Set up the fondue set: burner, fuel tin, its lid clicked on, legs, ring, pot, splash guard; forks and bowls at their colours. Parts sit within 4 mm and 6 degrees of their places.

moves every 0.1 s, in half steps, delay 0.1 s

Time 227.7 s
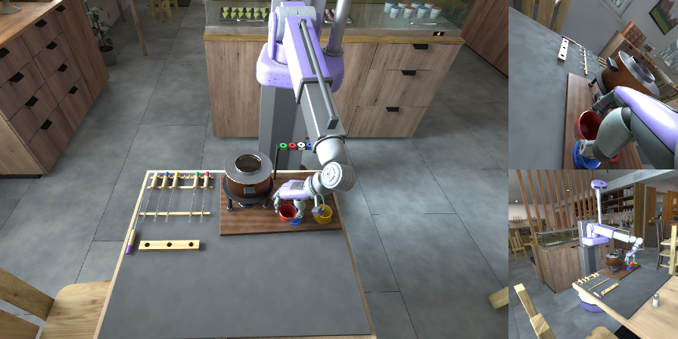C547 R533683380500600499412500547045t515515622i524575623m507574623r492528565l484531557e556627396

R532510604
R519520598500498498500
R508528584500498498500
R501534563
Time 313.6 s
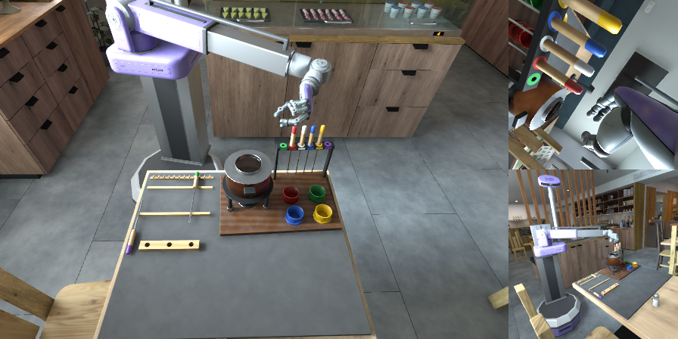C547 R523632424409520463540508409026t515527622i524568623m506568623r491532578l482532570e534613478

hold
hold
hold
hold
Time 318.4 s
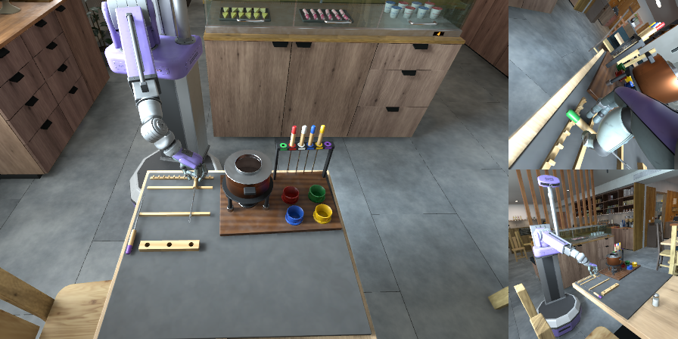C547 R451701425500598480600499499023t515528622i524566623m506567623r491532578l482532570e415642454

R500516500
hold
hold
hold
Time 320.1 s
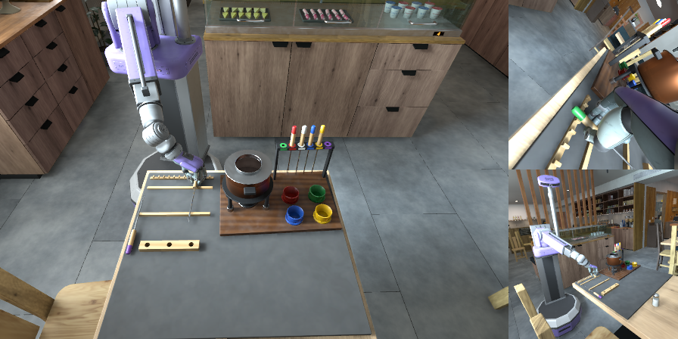C547 R451704425500598480600500499009t515536622i523560622m507560623r492530574l483531566e415644453

Rr500499496l501499496
Rr500499496l501500497
Rr500499496l501500502
hold
Rl501500503
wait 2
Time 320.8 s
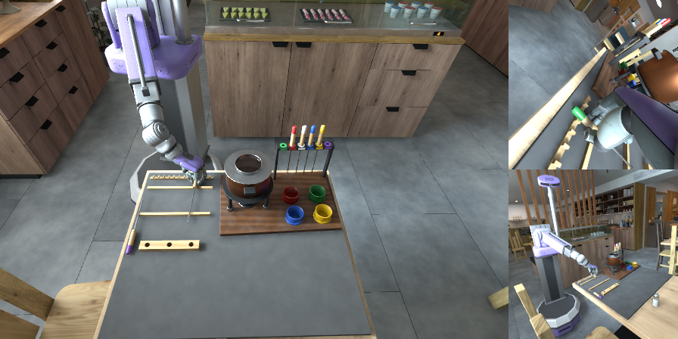C547 R451704425500598480600500499009t515536622i524560622m506560623r492529570l484530562e415644453

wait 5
R498488502
R498476502
R498460500
R498452500
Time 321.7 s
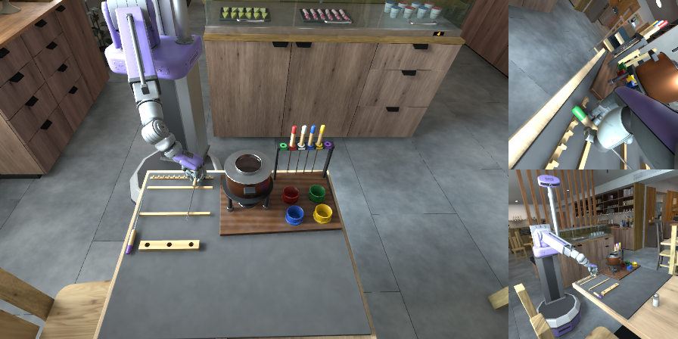C547 R451700425500598480600500499009t516536622i524560622m506560623r492529570l484530562e415640454

R498460500
R498476500
R498488500
hold
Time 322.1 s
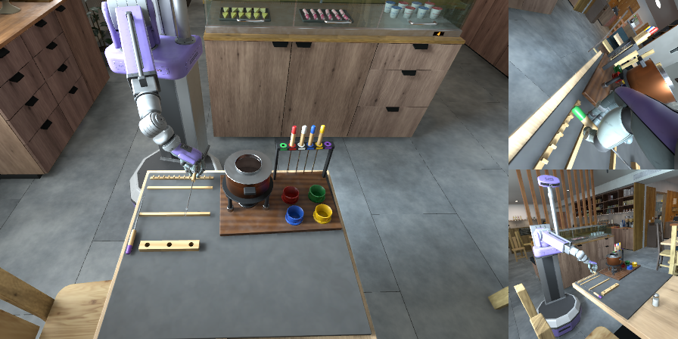C547 R451694425500598480600500499009t516536622i524560622m506560623r492529570l484530562e415635454

hold
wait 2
R500492502
R498482502
R498466502
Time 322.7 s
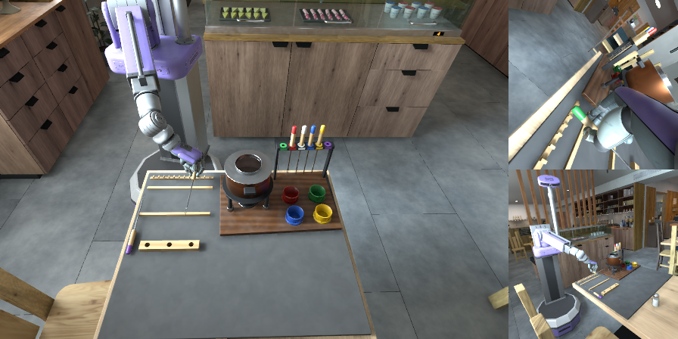C547 R451693425500598480600500499009t516536622i524560622m506560623r492529570l484530562e415634454

R498452500
R498432500
R498416500
R498406502
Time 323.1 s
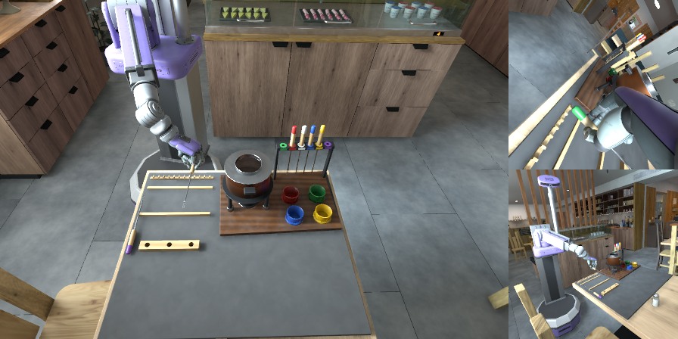C547 R451680425500598480600500499009t516536622i524560622m506560623r492529570l484530562e415623455

R498408502
R500420500
R498438500
R498454500
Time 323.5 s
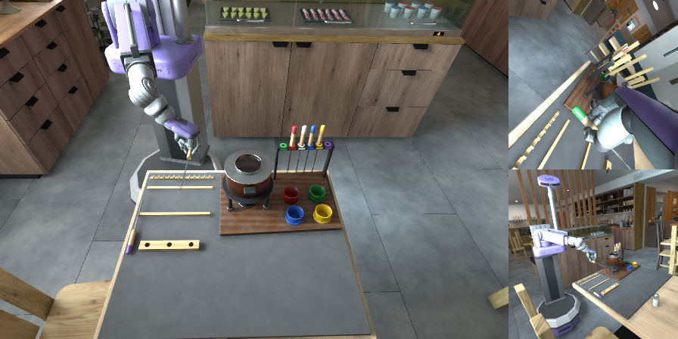C547 R451663425500598480600500499009t516536622i524560622m506560623r492529570l484530562e415610456

R498466500
R498482500
hold
R498498502
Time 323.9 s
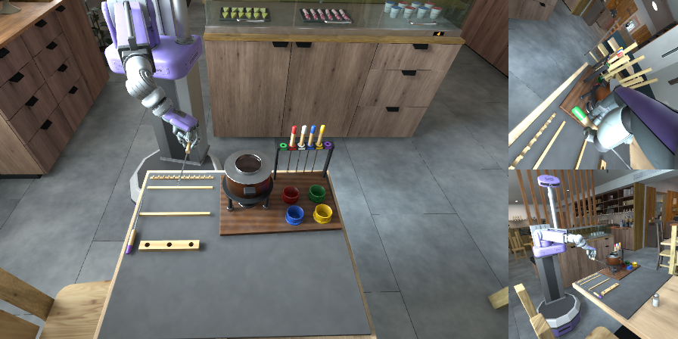C547 R451659425500598480600500499009t516536622i524560622m506560623r492529570l484530562e415607456

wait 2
R498502500
R498510500e502512498
R498522500e502524500
R498536502e502536500
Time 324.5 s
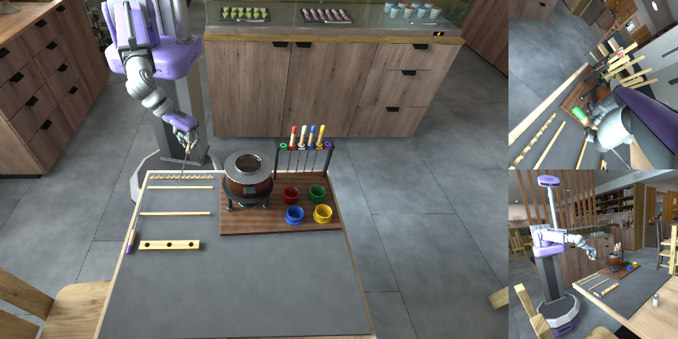C547 R451661425500598480600500499009t516536622i524560622m506560623r492529570l484530562e415609456

R498546502e502546500
R498550500e502550500
R498546500e502546498
R498540500e502542500
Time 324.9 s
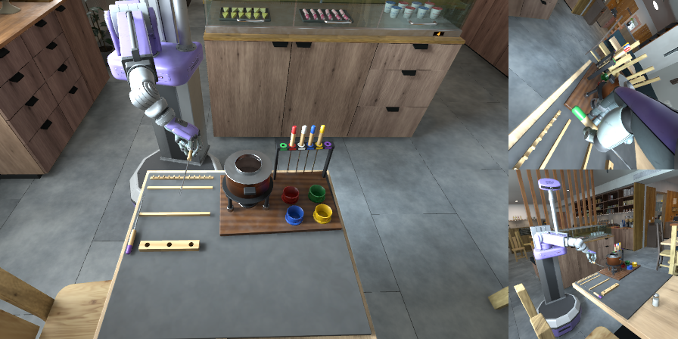C547 R451671425500598480600500499009t516536622i524560622m506560623r492529570l484530562e415619456

R498540502e502542500
R498540500e502542500
R498538500e502540500
R498536500e502538500
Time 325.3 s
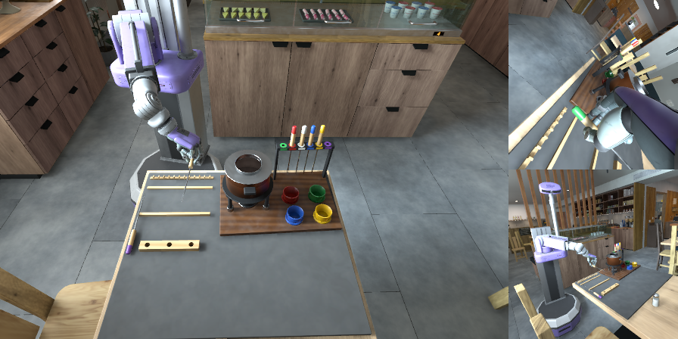C547 R451679425500598480600500499009t516536622i524560622m506560623r492529570l484530562e415628456

R498538502e502540500
R500542502e502544500
R500544502e502546500
R498542500e502544500
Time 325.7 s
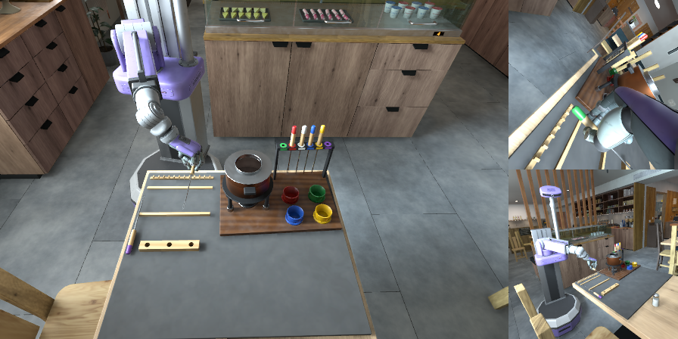C547 R451688425500598480600500499009t516536622i524560622m506560623r492529570l484530562e415637456

R498542500e500544500
R498538500e500540500
R498534502e500536500
R498522502e500526500
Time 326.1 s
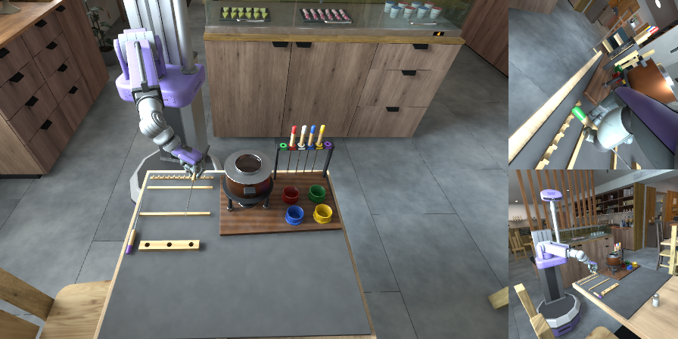C547 R451697425500598480600500499009t516536622i524560622m506560623r492529570l484530562e415645456

hold
R498500500
hold
hold
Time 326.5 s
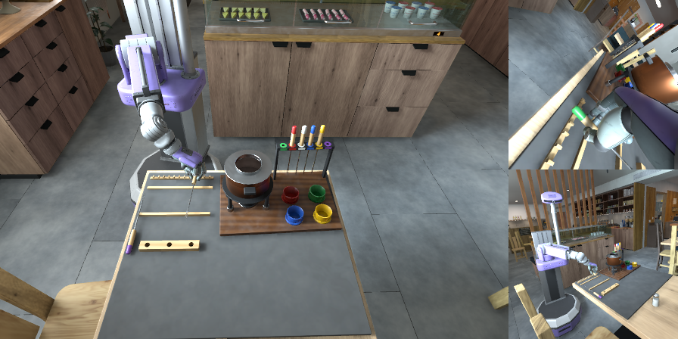C547 R451699425500598480600500499009t516536622i524560622m506560623r492529570l484530562e415647456

hold
R500488502502502498500
R502472502505506493500
R504454501508510489500
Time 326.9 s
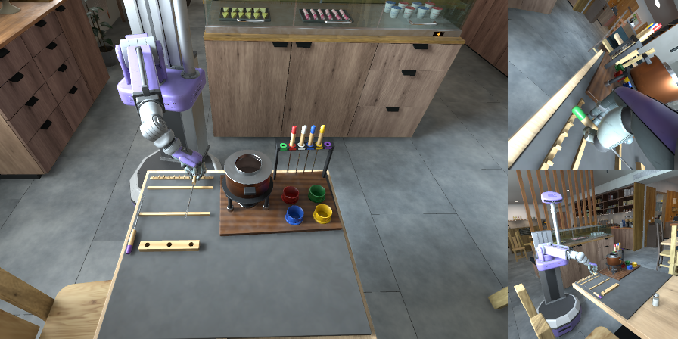C547 R451697426502598482600498497009t516536622i524560622m506560623r492529570l484530562e414645456

R510440501512514484500
R520424497515520480500
R529412494519522477500
R534408495520524475500
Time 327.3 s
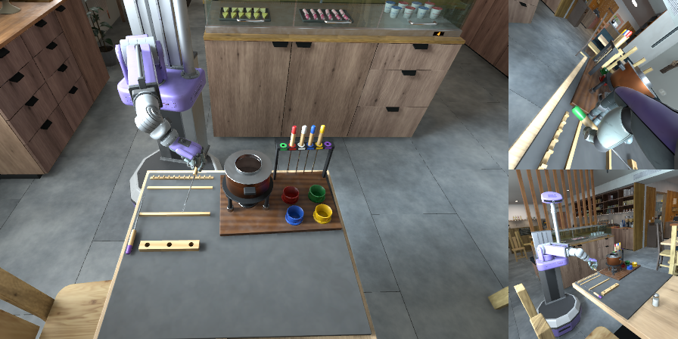C547 R455682425513599491598486484009t516536622i524560622m506560623r492529570l484530562e413636455

R538406496520524473500
R540408498520526473500
R542410500520526473500
R547410501520524473500
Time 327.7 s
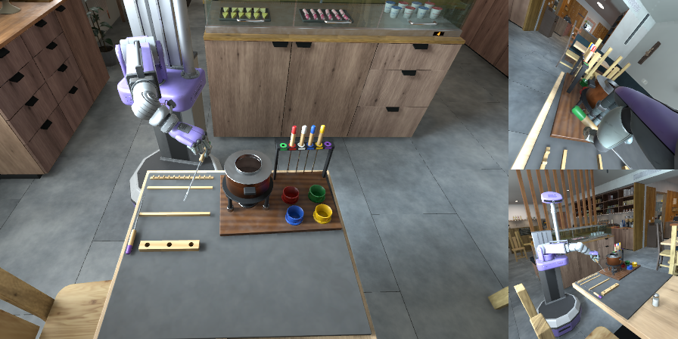C547 R464663425530595502589473464009t516536622i524560622m506560623r492529570l484530562e415626454

R551410503518524473500
R555412504518526473500
R558414508520526473500
R562414509520524473500
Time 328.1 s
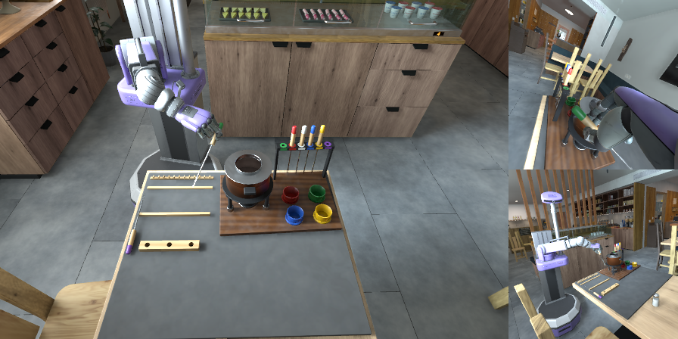C547 R476645426547588508575464445009t516536622i524560622m506559623r492529570l484530562e421617457

R565414513520524473500
R567418518520524473500
R568420522520526473500
R569422528518526473500
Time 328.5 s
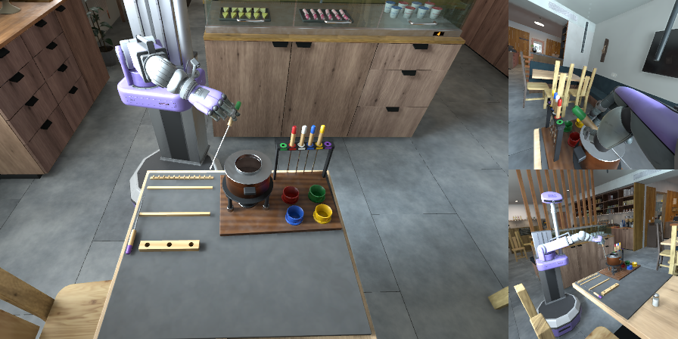C547 R491627429564576510557462427009t516536622i524560622m506559623r492529570l484530562e430609463

R571424532518526473500
R570428538518524473500
R569432544520524473500
R562438547520524473500
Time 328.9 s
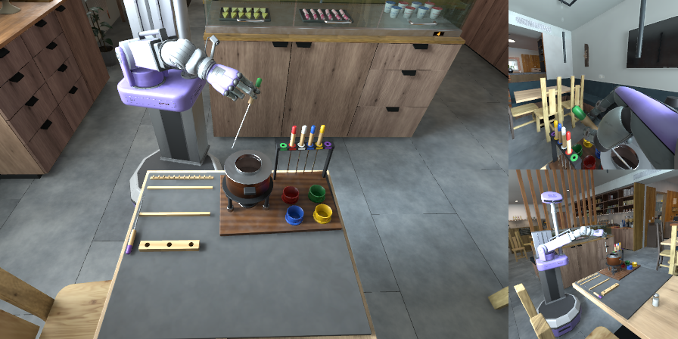C547 R506612437578562507536465414009t516536622i524560622m506559623r492529570l484530562e441602474

R553444547520524473500
R545456542520524475500
R539468533519524475500
R541484514518524473500
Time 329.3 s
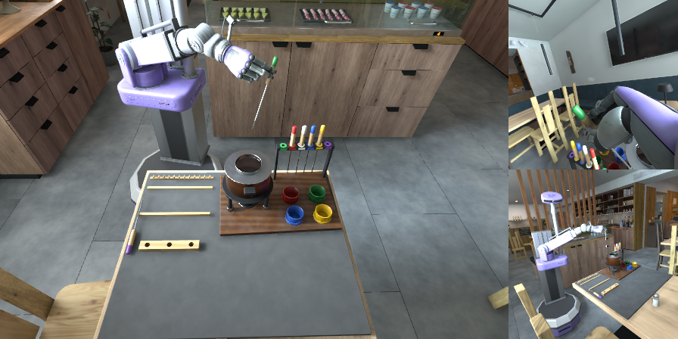C547 R517602445588547500515473405009t516536622i524560622m506559623r492529570l484530562e450599486

R545500493520524473500
R548522467520524475500
R547538447519524475500
R532546443517522477500
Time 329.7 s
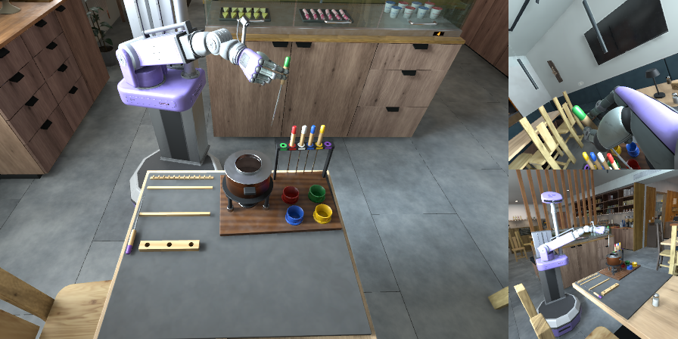C547 R527605439594531490495485401009t516536622i524560622m506559623r492529570l484530562e461605486

R513546450515518482500
R495540464512514486500
R488530475508512489500
R488520486505508493500
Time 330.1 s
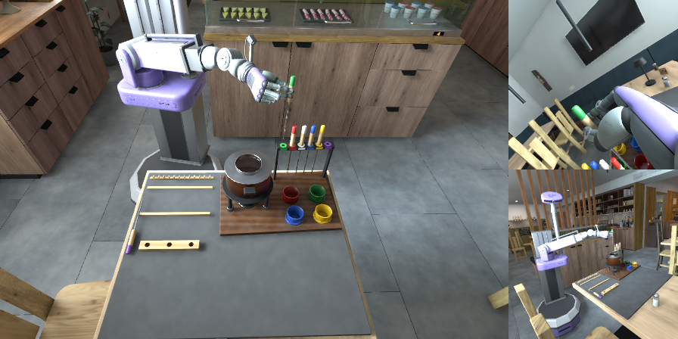C547 R529614431596522483483495402009t516536622i524560622m506559623r492529570l484530562e465613482

R491510491
R493504497502502500500
hold
R498498500
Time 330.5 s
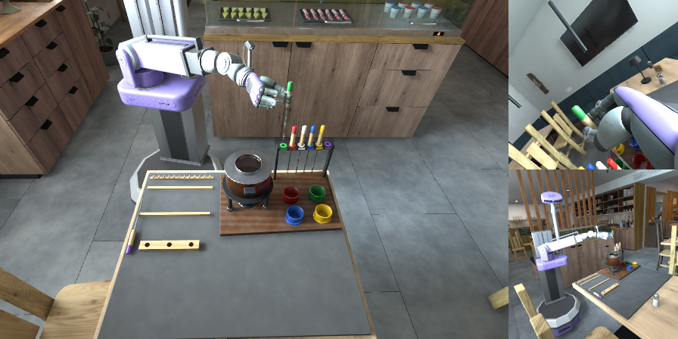C547 R528615430596521481481497402009t516536622i524560622m506559623r492529570l484530562e465614482

hold
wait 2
R500500500498500500500
R502504500
R502504500
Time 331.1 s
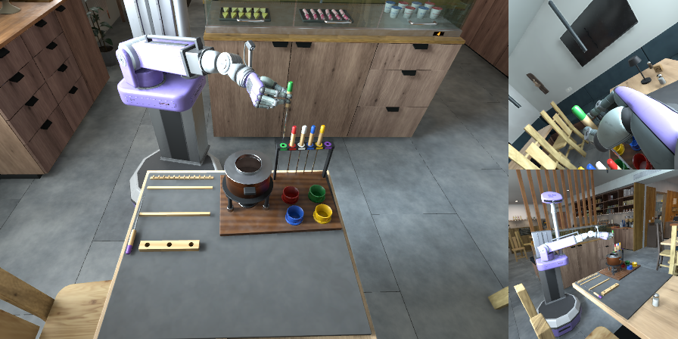C547 R528616429596521481481496402009t516536622i524560622m506559623r492529570l484530562e465615482

hold
R498498500
hold
hold
R498498500
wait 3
R498500498
R498502498
R498504500
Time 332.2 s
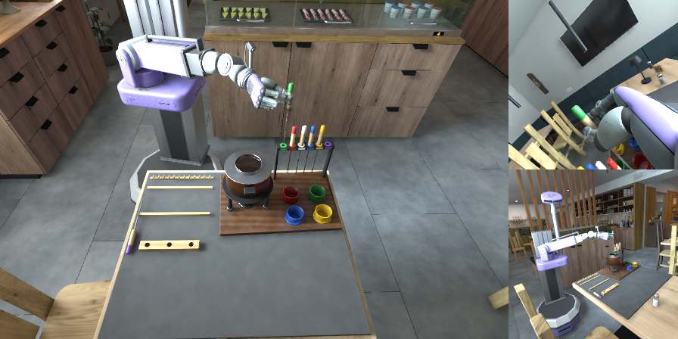C547 R529616429596521481481496402009t516536622i524560622m506559623r492529570l484530562e465616481

R498506500
R498510500
R498518500498500500500
R498528502498502500500
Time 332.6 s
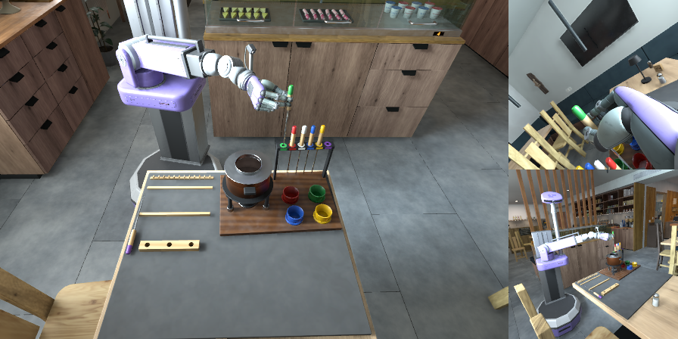C547 R529618429596521481481496402009t516536622i524560622m506559623r492529570l484530562e465618482

R499540506500514500500
R501546508500528500500
R501548508500538500500
R501550506500538498500
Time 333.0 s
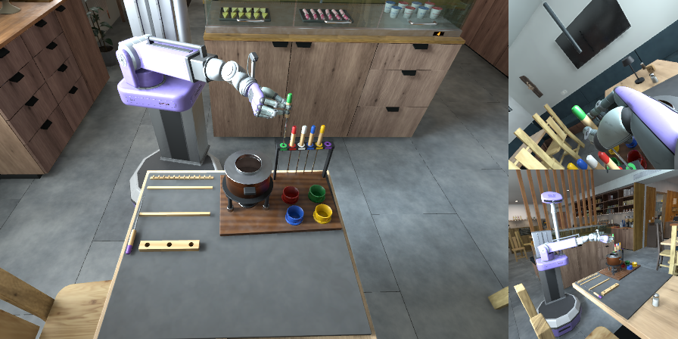C547 R529627430593521469469495405009t516536622i524560622m506559623r492529570l484530562e471625487

R499570504500526498500
R498592500
R498594500
R498582500
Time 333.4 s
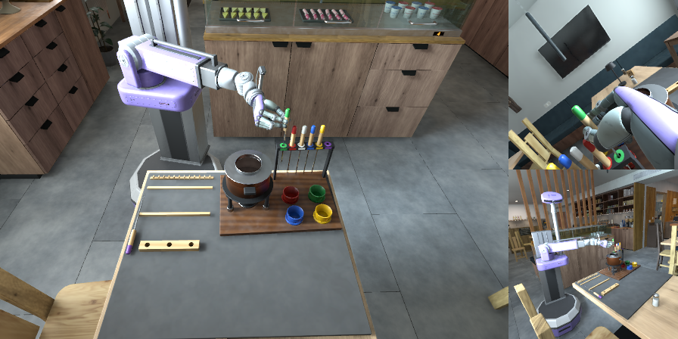C547 R529643430587520455455495411009t516536622i524560622m506559623r492529570l484530562e475640491

R498558500
R498534500
R498514500
hold
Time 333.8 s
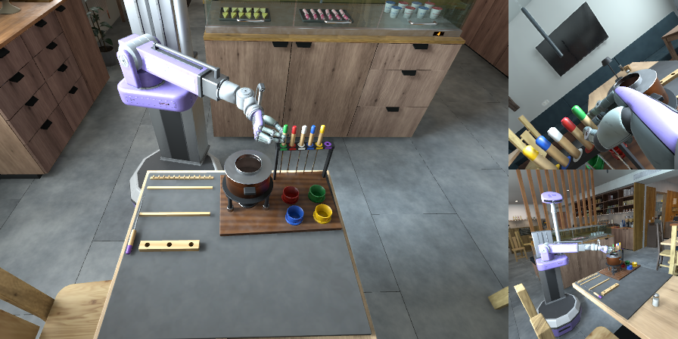C547 R529654430587520455455495411009t516536622i524560622m506559623r492529570l484530562e475647491

hold
R498498500
hold
Rt501508497i499496499m500495498r500500499l500500501
Rt499500500i500499500m499500500r499500500l499500500
Rt500499500i500501500m500501500r500500499l501500500
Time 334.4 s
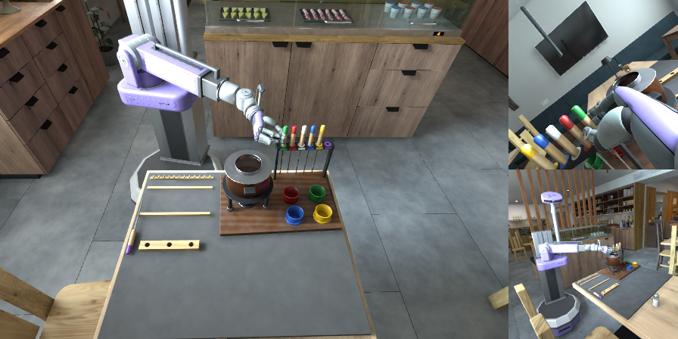C547 R529654430587521455455495411011t515534622i524560622m506560623r492529570l483529562e475647491

Rm500501500r500500499l501500500
Rt500500499i500501500m500501500r501500500l501500500
Rt500499500i500502500m500501500
Rt500495500i500505500m500505500l500500501
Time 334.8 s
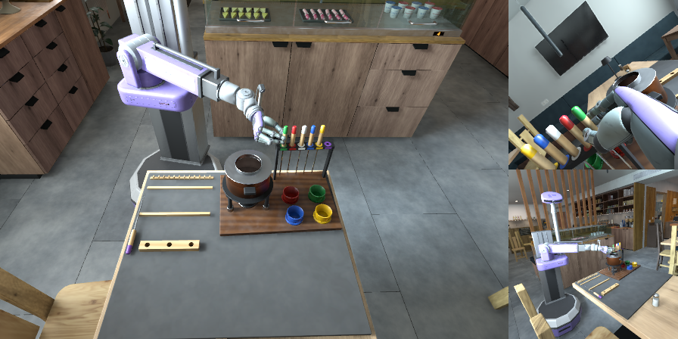C547 R529654430587521455455495411014t515533622i524562623m506562623r492529571l484529561e475647490

Rt500494500i500507500m500506499r499501503l500500503
Ri500505500m500505500r499502505l499502506
Ri500502500
Rr500501503
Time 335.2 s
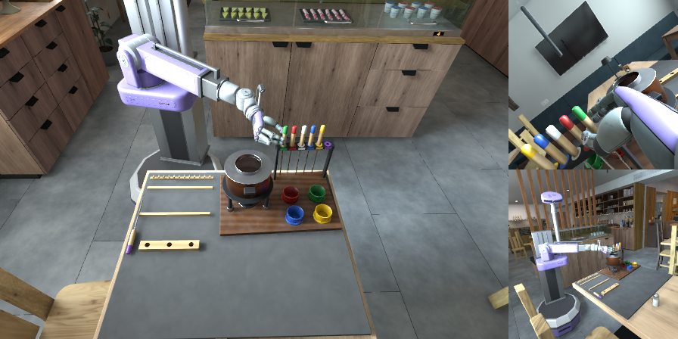C547 R529654430587521455455495411025t515527622i524568623m506567623r492531575l483531566e475647490

Rr500501502l500501503
hold
Rl500501502
Rr500500501l500501502
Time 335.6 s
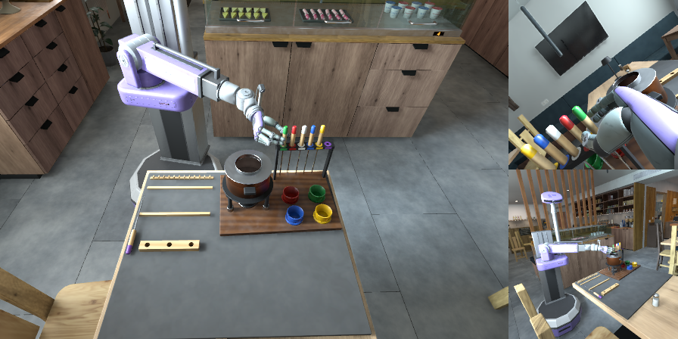C547 R529654430587521455455495411026t515527622i524568623m506568623r492532577l482532569e475647490

Rl500501502
hold
hold
hold
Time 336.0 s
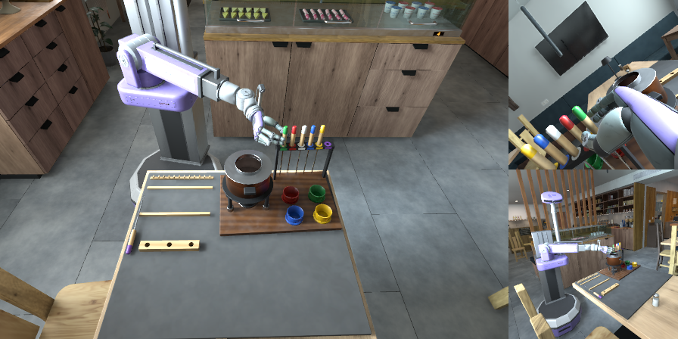C547 R529654430587521455455495411026t515527622i524568623m506568623r492532579l482532570e475647490

hold
hold
hold
hold
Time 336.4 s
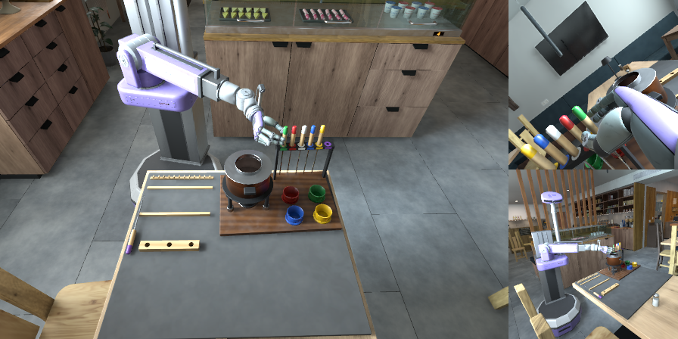C547 R529654430587521455455495411026t515527622i524568623m506568623r492532579l482532570e475647490

hold
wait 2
R487494506
R473488512498500500500
R460474516497500505500
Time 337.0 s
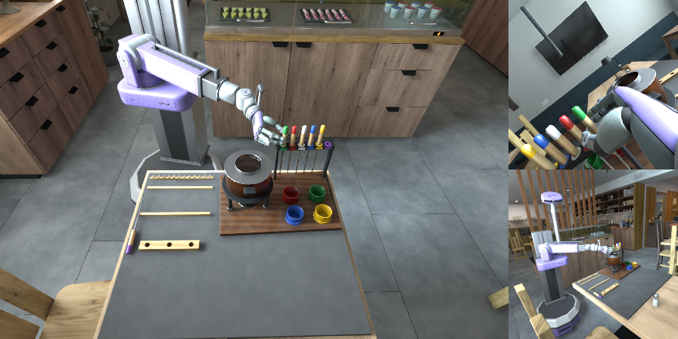C547 R527654430587521455455495411026t515527622i524568623m506568623r492532579l482532570e473646492

R454462517496502513500
R451448509495506523500
R451440497493508531500
R454444478493508535500
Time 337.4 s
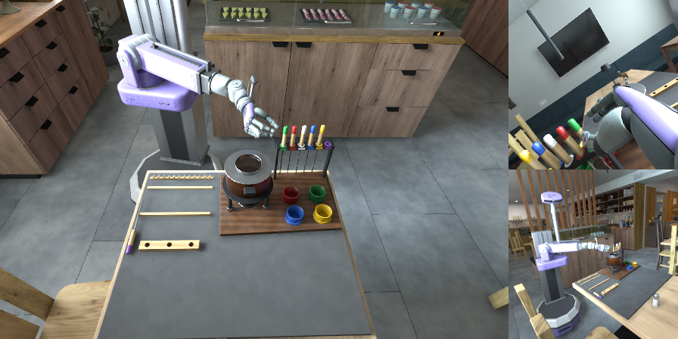C547 R518646433583529452454487412026t515527622i524568623m506568623r492532579l482532570e466636495

R455454466495508537500
R449468459500508538500
R443480458502506538500
R437490459504504538500
